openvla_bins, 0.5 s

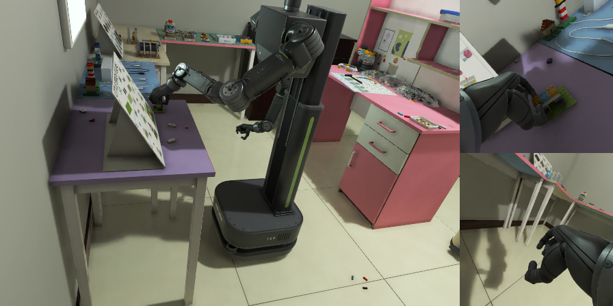R 55 -101 1861, -58 71 40, -60 -70 38, 16, tips 13 19 90, 14 59 92, 5 37 62, -8 34 55, -18 32 50. L -318 -213 1387, -22 76 61, 95 4 30, 8, tips 16 -24 90, 15 -52 91, 6 -38 53, -9 -36 47, -18 -35 43. Base. Camera 1361, 13 -85 -51

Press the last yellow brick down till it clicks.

128 128 128 128 128 128 53 128 128 128 128 128 128 128 128 128 128 128 128 128 128 128 141 115 124 129 133 120 50 127 131 128 127 122 128 128 128 134 128 129 132 128 130 132 128 128 128
